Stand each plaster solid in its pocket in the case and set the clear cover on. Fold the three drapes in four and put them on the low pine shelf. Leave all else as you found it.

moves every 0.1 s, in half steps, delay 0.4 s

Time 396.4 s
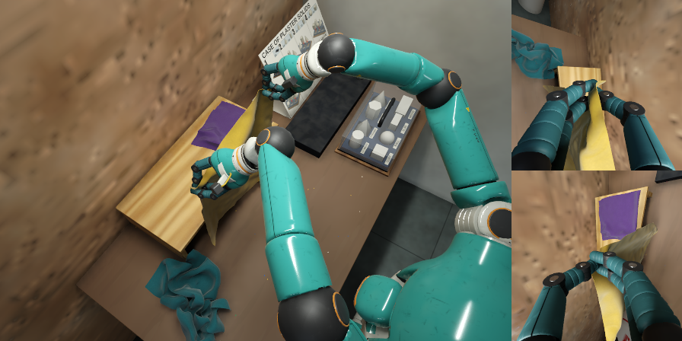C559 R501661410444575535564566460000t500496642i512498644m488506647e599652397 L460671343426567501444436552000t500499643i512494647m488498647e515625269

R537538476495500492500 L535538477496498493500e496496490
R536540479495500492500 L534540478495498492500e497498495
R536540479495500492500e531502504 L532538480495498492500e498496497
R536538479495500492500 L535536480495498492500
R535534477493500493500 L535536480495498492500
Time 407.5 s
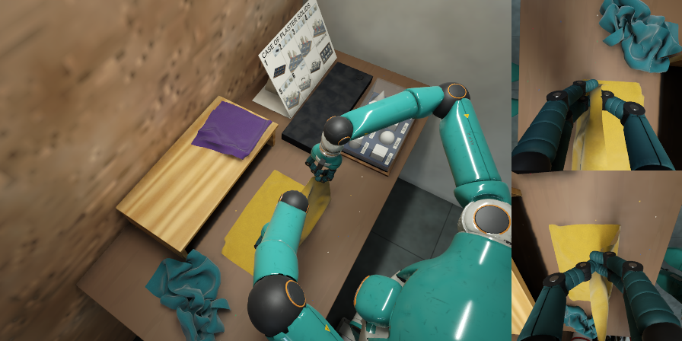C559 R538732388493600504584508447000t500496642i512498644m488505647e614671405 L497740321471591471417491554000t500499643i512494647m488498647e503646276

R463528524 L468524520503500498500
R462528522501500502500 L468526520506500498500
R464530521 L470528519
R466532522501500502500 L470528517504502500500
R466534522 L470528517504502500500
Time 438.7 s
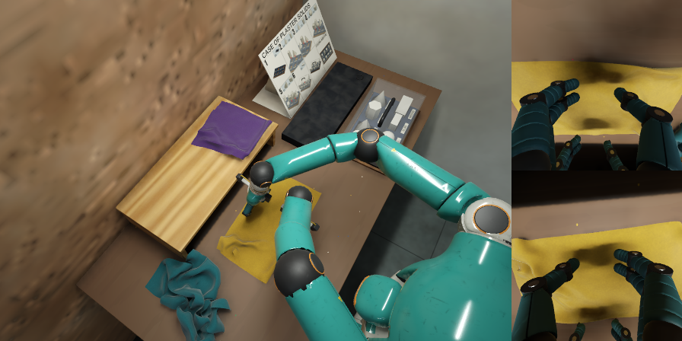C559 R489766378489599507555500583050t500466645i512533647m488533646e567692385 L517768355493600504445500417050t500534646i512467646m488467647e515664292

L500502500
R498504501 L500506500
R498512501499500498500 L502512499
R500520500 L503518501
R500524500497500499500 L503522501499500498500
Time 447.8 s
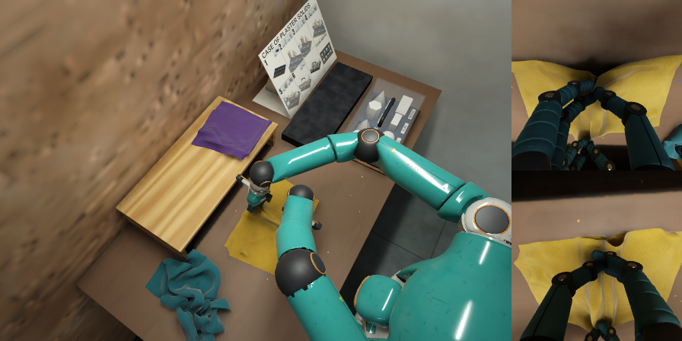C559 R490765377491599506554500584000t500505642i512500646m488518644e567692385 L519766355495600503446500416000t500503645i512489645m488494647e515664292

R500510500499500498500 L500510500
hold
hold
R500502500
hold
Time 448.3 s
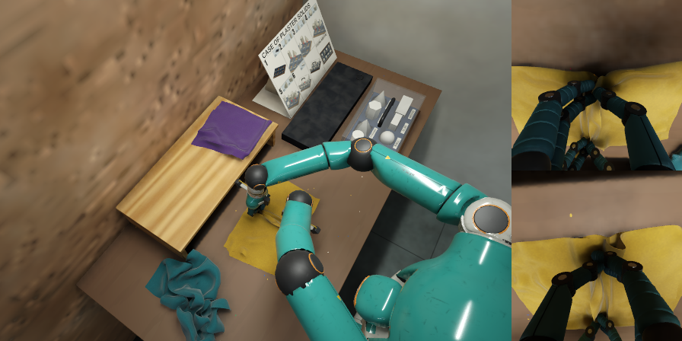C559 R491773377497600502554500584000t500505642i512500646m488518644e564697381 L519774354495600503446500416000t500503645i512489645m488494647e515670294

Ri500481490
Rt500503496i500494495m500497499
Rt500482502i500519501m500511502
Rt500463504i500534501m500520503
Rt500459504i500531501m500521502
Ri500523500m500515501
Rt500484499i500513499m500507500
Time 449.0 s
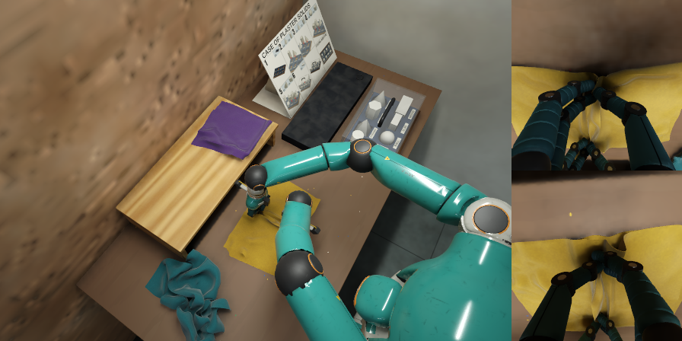C559 R491774376498600502554500584000t500503642i512502646m488517644e564697381 L519774354496600502446500416000t500503645i512489645m488494647e515670294

Rt500492499i500511499m500502500
Rt500493500i500510500
Rt500498500i500503500
Rt500501500
R500502500i500498500
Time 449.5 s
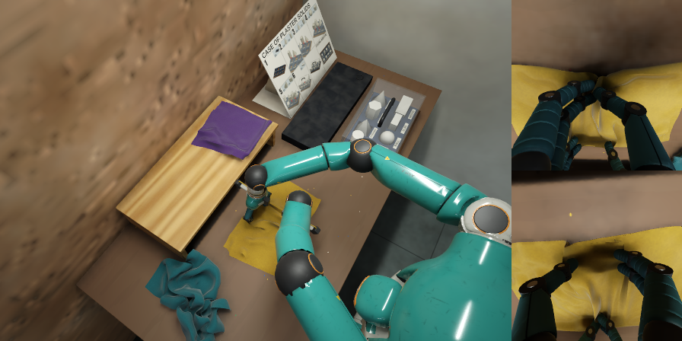C559 R491773377498600502554500584058t500462645i512535646m488539647e564697381 L519774354496600502446500416000t500503645i512489645m488494647e515670294

R500504500t500503500i500498500m500498500
R500504500t500506500i500495500m500495500
R500504500t500505500i500496500
R500504500
R500504500t500502500i500497500m500497500
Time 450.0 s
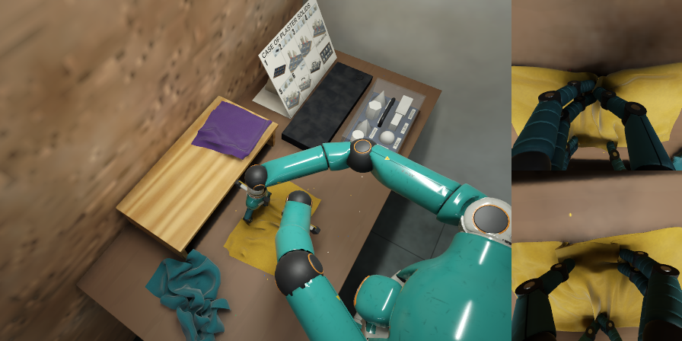C559 R491774377497600502554500584063t500459645i512540646m488539646e564697381 L519774354496600502446500416000t500503645i512489645m488494647e515670294

R500504500
hold
hold
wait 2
R499504498
L500500500
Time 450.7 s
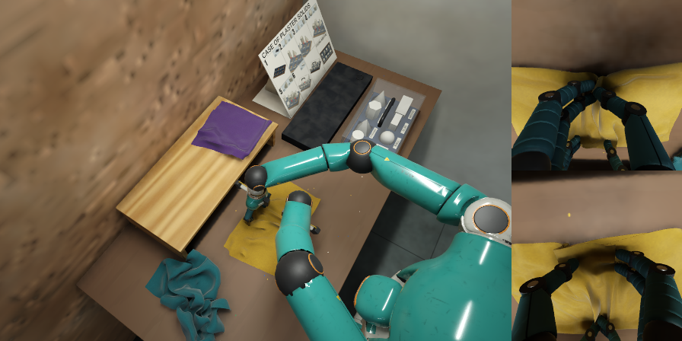C559 R491775377498600502554499584052t500465645i512535646m488534646e564698380 L519774354496600502446500416000t500503645i512489645m488494647e515670294

hold
hold
R500502500
hold
L500500500
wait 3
Rt500498500i500502500m500501500 Lt500482489i500510496m500515492
Rt500489501i500510501m500510501 Lt500510501i500488503m500490501
Rt500479501i500520501m500520501 Lt500540503i500465503m500462501
Rt500479500i500521500m500523500 Lt500555501i500457502m500455501
Rt500484499i500518499m500522499 Li500465499m500463499
Rt500493499i500509498m500517498 Lt500524497i500480498m500476497
Ri500502499m500512498
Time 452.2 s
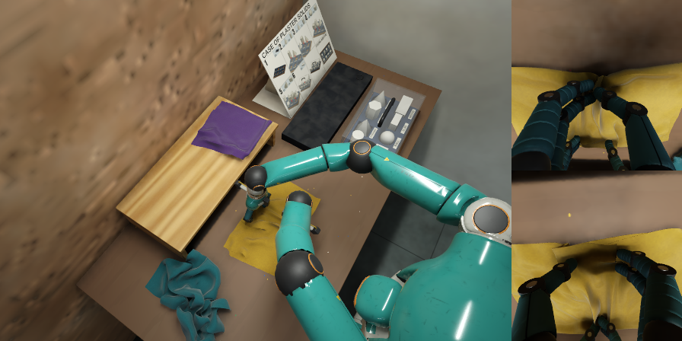C559 R490774377498600502554500584062t500459646i512540647m488537647e564698380 L519774354496600502446500416002t500506645i512485646m488490647e515670294

R500502500i500499500
Rm500503499
Rm500496501
Rm500494501
Ri500498500m500494501
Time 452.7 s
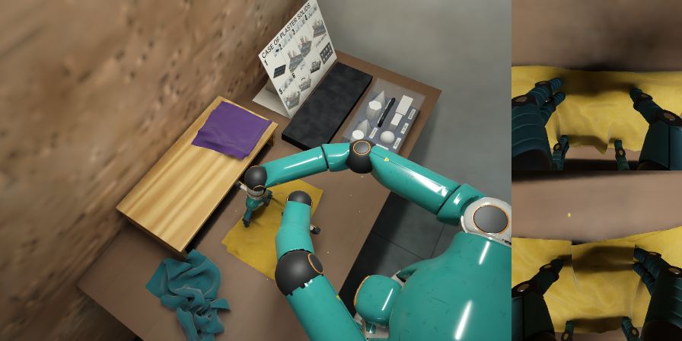C559 R490775377498600502554499584103t500441645i512559646m488564646e564698380 L519774354496600502446500416098t500558646i512443647m488444647e515670294

Rm500496501
Rm500496501
Rm500496501
hold
R502492499499502503500i500500501m500496501 L500492500500502500500
R502472499500504504500 L499474498500506500500
R505452504500510504500m500499500 L495456496501512502500
R512442507500516504500m500501500 L490450492500518500500
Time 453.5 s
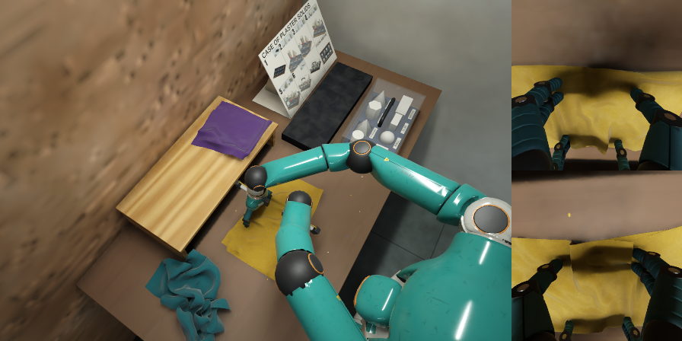C559 R490775377498600502554499584101t500441645i512558646m488560646e564698380 L519774354496600502446500416100t500559646i512442647m488442647e515670294

R516452511499522503500i500500499 L485458488500524500500
R519472514498528501500 L479474485498528501500
R521488518497532499500 L478486483497532499500
R520492520497534499500 L476492482497532499500
R520492520497534499500 L474494481498532501500
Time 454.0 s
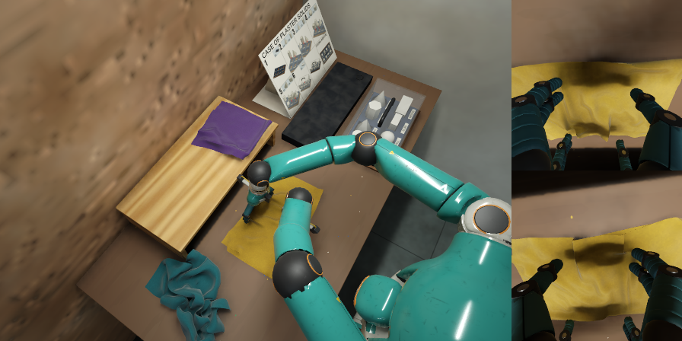C559 R492766377494600503560501580099t500441645i512558647m488557647e567692385 L518766353496600503438500421100t500559646i512442647m488442647e513663291

R522492519496534498500 L474494481498532501500
R522494519496532498500 L474492481497532499500
R521494522497532499500 L474492481497532499500
R522496519497534499500 L474494481498532501500
R524496518497534499500 L473496484498532501500
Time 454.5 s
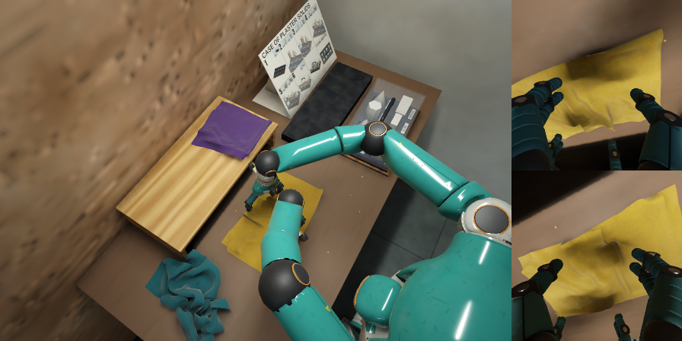C559 R497761382495600503581502558100t500441645i512558646m488558647e573690390 L512762349496600503418498443100t500559646i512442647m488442647e507660286

R524498515497532499500 L474498486499532498500
R521502515497532499500 L474502488499532498500
R519504511499532498500 L473504491498534501500
R520504509498532497500 L474504493498534501500
R523506509498534497500 L473506496499532498500
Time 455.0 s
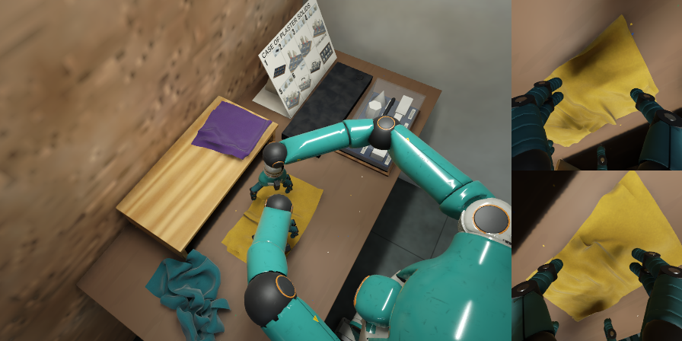C559 R504759387496600502596503529100t500441645i512558646m488558647e579688394 L504760344497600502404498471100t500559646i512442647m488442647e501660280

R523508509497534499500 L473508496499532498500
R521508508497532499500 L473508496499534498500
R521506508499532498500 L473508496499534498500
R519508507499534498500 L473508496498532501500
R519510507499534498500 L476510496498532501500
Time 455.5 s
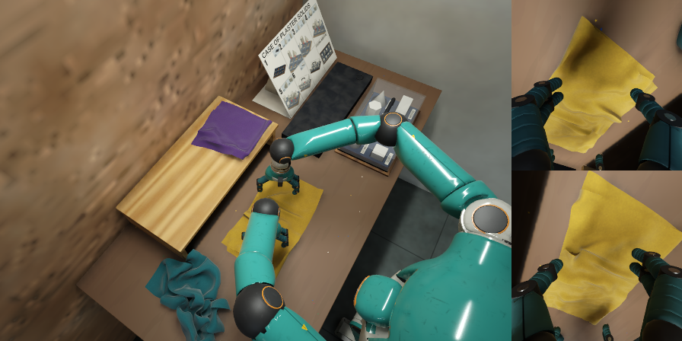C559 R510760390498600502600502498100t500441645i512558646m488558647e583688396 L497761341499600502400499502100t500559646i512442647m488442647e496664276

R519518507497532499500 L476518496500532500500
R519532507497530499500 L478532495499532498500
R515542505499526498500 L482540497500526500500
R508546502499520498500 L490544499500518500500
R503534501500510500500 L496534500500510500500
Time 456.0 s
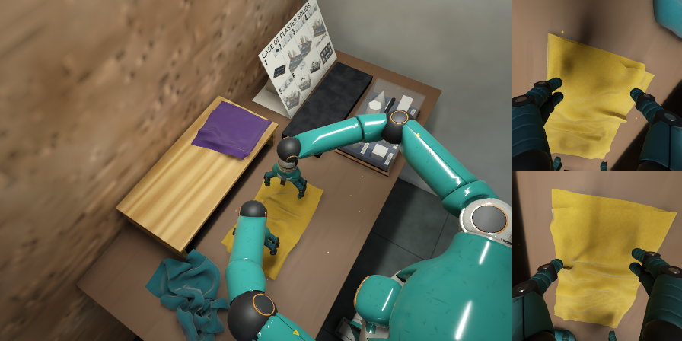C559 R515762392499600501594501466100t500441645i512558646m488558647e588689399 L490763340500600500406500534100t500559646i512442647m488442647e493669274

R502518499500504500500 L500516500500504500500
L500502500
hold
hold
hold
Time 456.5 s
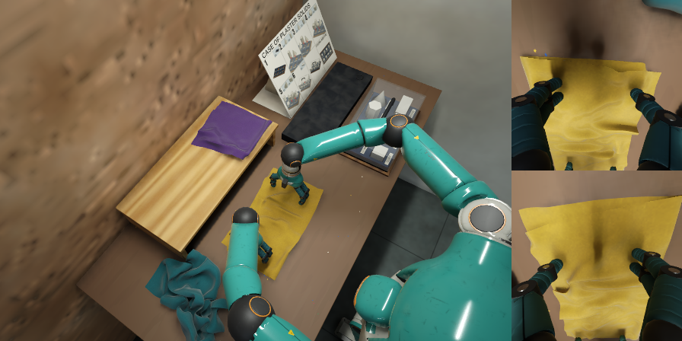C559 R519772393500600500585500447100t500441645i512558646m488558647e590694399 L486773340501600500415501553100t500559646i512442647m488442647e492678274

hold
R501498502
hold
R500498500
hold
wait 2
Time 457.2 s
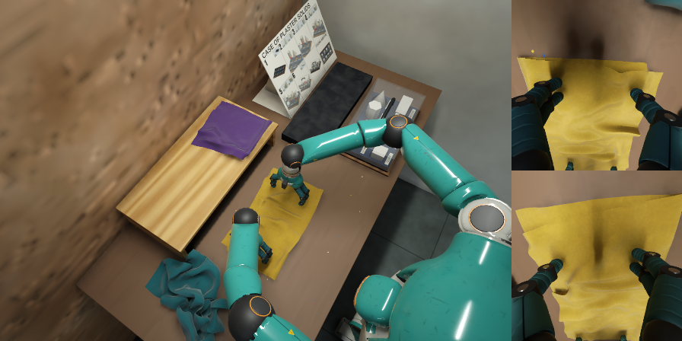C559 R519773393500600500585500447100t500441645i512558646m488558647e590694399 L486773340501600500415501553100t500559646i512442647m488442647e492678274

L500502500
R498502501 L500504500
R498504501 L500504500
R500504500 L500504500
R500504500 L500504500
R500504500 L500504500
R500504500 L500504500
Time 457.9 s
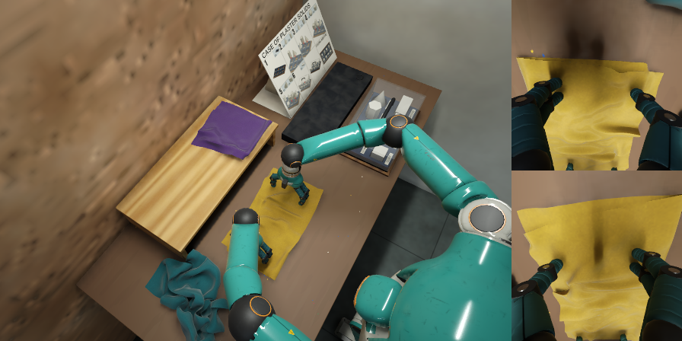C559 R518773394500600500585500447100t500441645i512558646m488558647e590694399 L486774340501600500415501553100t500559646i512442647m488442647e493679274

R500504500 L500504500
hold
hold
hold
R503500501 L501502497
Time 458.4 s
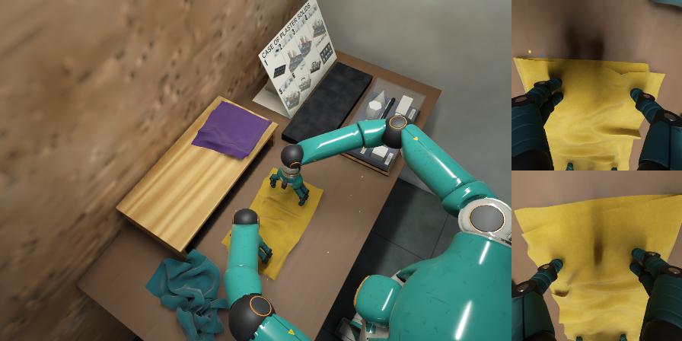C559 R518774394500600500585500447100t500441645i512558646m488558647e590695399 L486775340501600500415501553100t500559646i512442647m488442647e493679274

R503502505 L497504495
R506504510 L494504490
R509504513 L491504487
R509504513 L490504485
R510504515 L490504485
R510504515 L490504485
R508504516 L490504485
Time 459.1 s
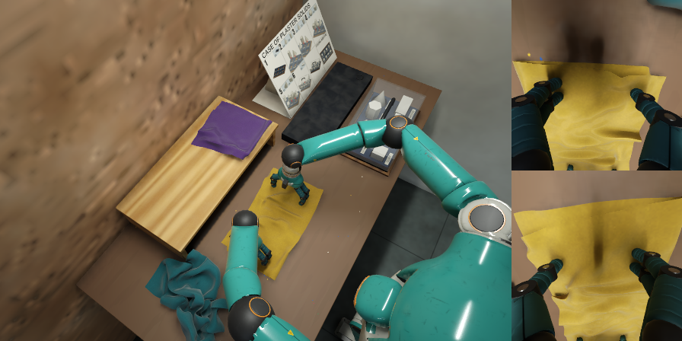C559 R519774395500600500585500447100t500441645i512558646m488558647e591695399 L486775338501600500415501553100t500559646i512442647m488442647e492680273

R509504518 L489504483
R512504519i500500501 L489504483
R510504515m500499500 L490504485i500501500
hold
hold
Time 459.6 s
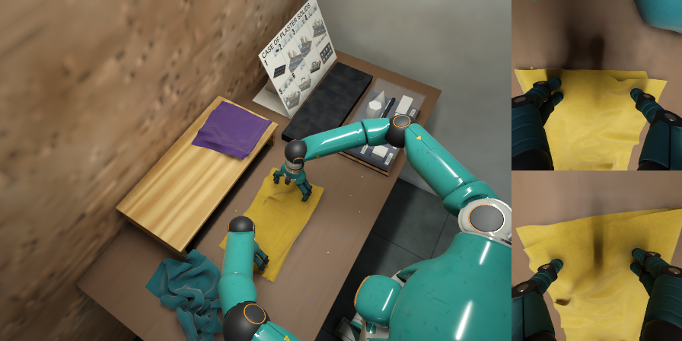C559 R522775398500600500584500446100t500441645i512558646m488558647e593695400 L483776335501600500415501553100t500559646i512441647m488442647e490679270

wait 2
Li500502500
R500504504501498497500i500499500 L497504499496500498500
R500502504500498496500m500500499 L497502499495500496500t500499500
R499502503497498495500 L499504498496502493500
Rm500501500 L499504498i500499500
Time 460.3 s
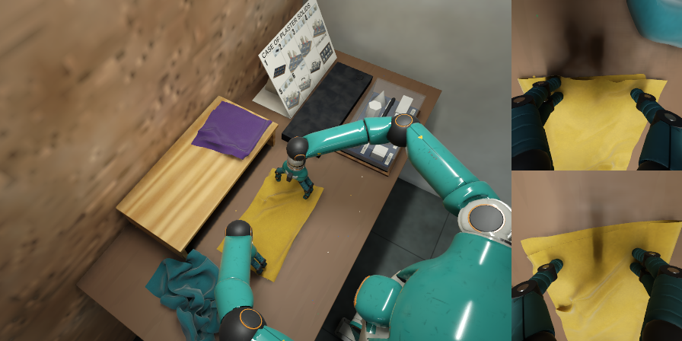C559 R523775401500600499584499446100t500441645i512558647m488558647e594695400 L482776332501600500415501553101t500559645i512441646m488442647e488678268

R500504500499500498500 L499504498498500497500
R502504503m500500501
R504504507
R508504512
R509504513t500501501
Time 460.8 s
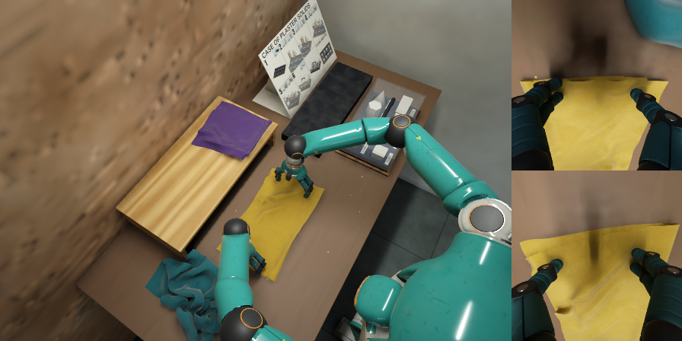C559 R523775401503600498585496447100t500441645i512558647m488558646e592695400 L481776332503600498416504554100t500559645i512443646m488442647e489680269

R507504515 L500502500
R507504515
R510504515 L500504500
R511504514t500501500
R508504512
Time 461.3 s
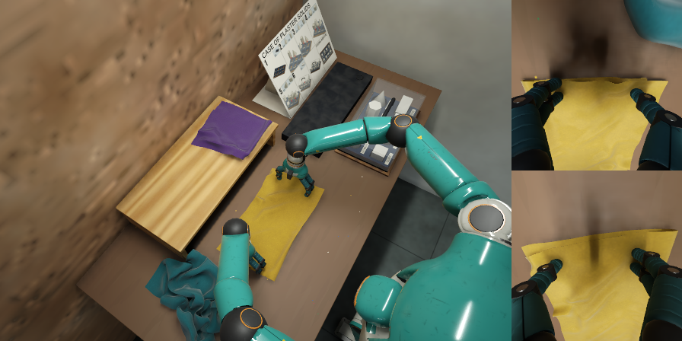C559 R524775403503600498585496447101t500440645i512558647m488558647e594695400 L481776332504600498416504554100t500559645i512442646m488442647e489680269

hold
Rt500501500 Lt500500501
hold
hold
R501486502t500508500i500492500m500493500 L502488499499498498500t500492500i500509500m500508500
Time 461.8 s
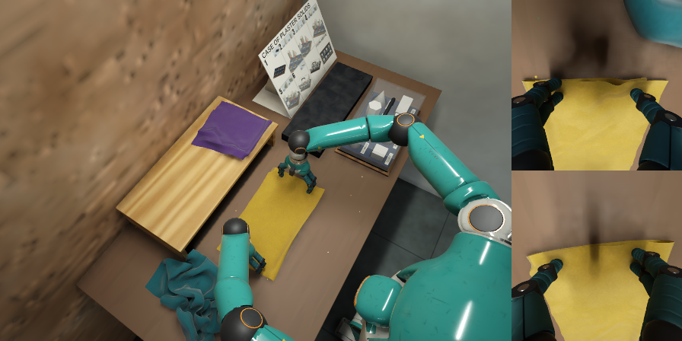C559 R526775406503600498585496447100t500441646i512558647m488558647e595695401 L481776332504600498416504554100t500559645i512442646m488442647e489680269

R499466498502498499500t500512500i500488500m500489500 L506470498498494501500t500489500i500513500m500512500
R490456492504490502500i500488500m500489500 L512460504499486503500t500490499i500513500m500512500
R484460486502480503500t500507500i500488500m500489500 L520464509501478502500t500493499i500513500m500512500
R482474483501474502500t500504500i500488500m500489500 L524476511501472502500t500496500i500511500m500512500
R478484481503470501500t500504500i500495500m500490500 L526486514500468500500t500496500i500505500m500505500
R476490482504468502500t500506500i500495500m500495500 L529490515500468500500t500493500i500504500m500505500
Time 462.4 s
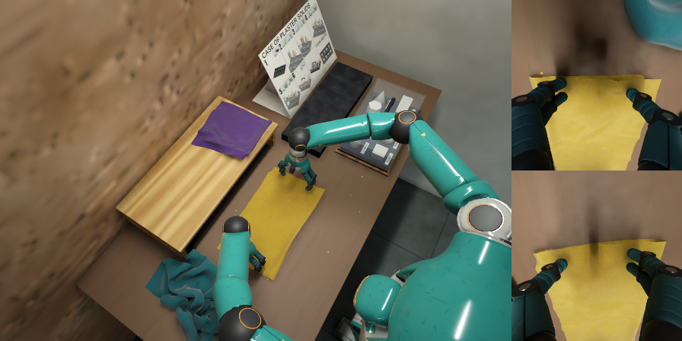C559 R526770406503600499586497449083t500450646i512549647m488550647e596693401 L482771332503600498414503551083t500551646i512451646m488450647e488677268

R476492482502468503500t500508500m500496500 L527490516500468500500t500492500m500503500
R478490481501468502500t500501500i500495500m500496500 L529490515500468500500t500499500i500505500m500505500
R478490481501468502500t500509499i500490499m500490499 L527492513501468502500t500491499i500510499m500511499
R478490481502468503500t500503500i500498500m500498500 L526490514501468502500t500497500i500502500m500502500
R478490481504468502500i500503500m500502500 L527490513500470500500t500489498i500504499m500505499
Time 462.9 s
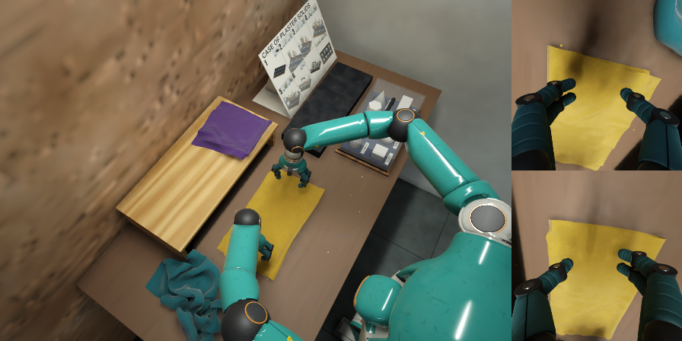C559 R520764401501600502596500473063t500458646i512538647m488538647e593690400 L489765336502600499403502525063t500542645i512462646m488462647e490670270

R476492482504468502500i500505500 L529490515500470500500t500501500i500495500m500495500
R476492482501468502500i500503500 L527492516503468501500
R478496481501468502500 L528496518503468501500i500495501
R477498479503468501500 L528498518500468500500i500498501
R477502479502468499500 L529502519499468498500
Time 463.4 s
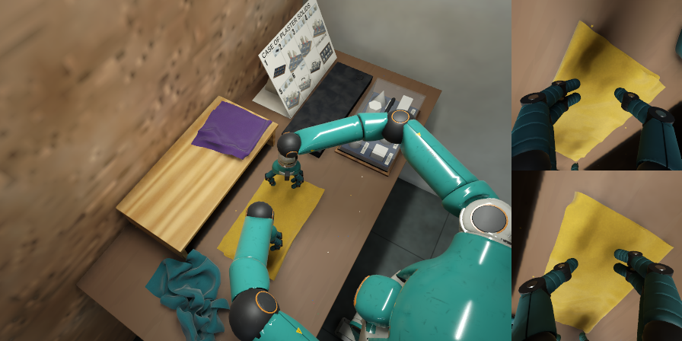C559 R514761396498600503600502504053t500463645i512534647m488534647e588689399 L496763340501600500400501495047t500533645i512469646m488469646e494666274

R475502480502468499500 L530502521502468499500
R474506478502468499500 L530504521502468499500
R475506480502468499500 L530506521501468497500
R477508479502468499500 L530508521501468497500
R476506477502468499500 L530506521502468499500
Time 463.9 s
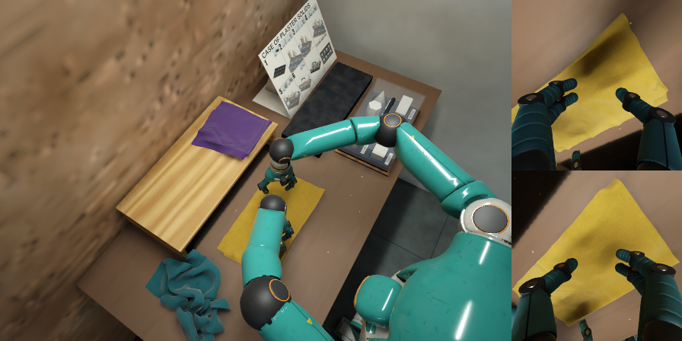C559 R507760391497600503594502535055t500463646i512536646m488535647e583689396 L504762345500600501407501464055t500537645i512464647m488464646e499664279

R474506478502468499500 L532508520500468500500
R475506480503468498500 L530508521500468500500
R477510479503468498500 L528508522502468499500
R477512479501470497500 L527510520502468499500
R478526481501470497500 L526522519502470499500
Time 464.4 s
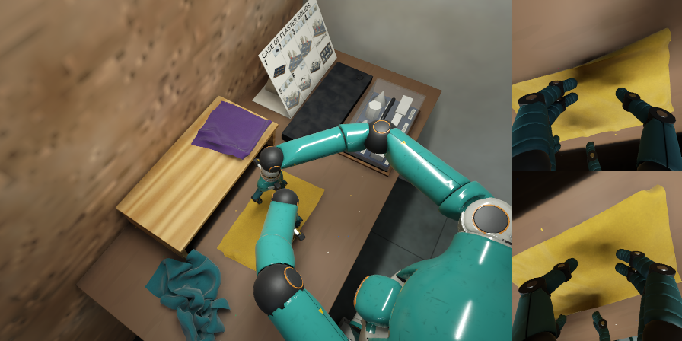C559 R500762385497600504579500562055t500463646i512536646m488535647e576691392 L513763351501600502422502437055t500537645i512464647m488464646e505664285

R479540482502470496500 L525536517502472499500
R484546486502478496500 L516544511502478499500
R490542492501486497500 L507538507502486499500
R497526495 L502522503500492500500
R499508498500498500500
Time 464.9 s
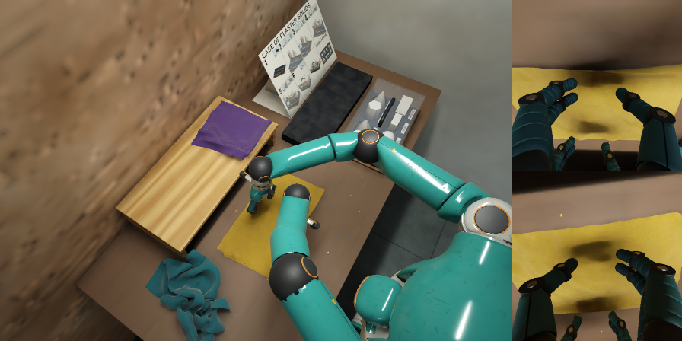C559 R494766379499600504557497582055t500463646i512536646m488535647e568693385 L520768356500600503444503417055t500537645i512464647m488464646e512667291

hold
R500500500
hold
R500504500 L500504500
R500506500 L500508500
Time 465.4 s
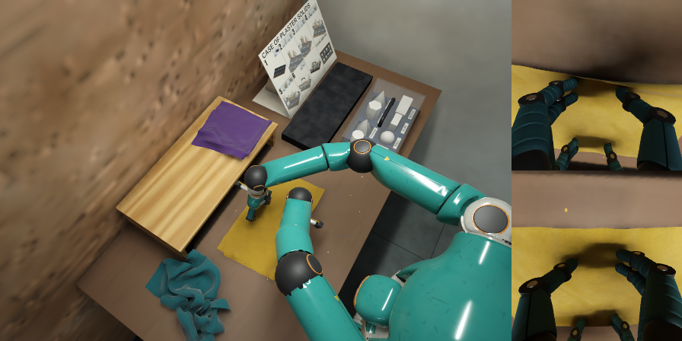C559 R492773378501600505548495587055t500463646i512536646m488535647e564697381 L522774358500600504453503412055t500537645i512464647m488464646e515673294

R500508500 L500508500
R500508500 L500508500
R501510502 L500508500
R501512502 L500510500
Rt500499500 Lt500500501
R501510502 L500510500
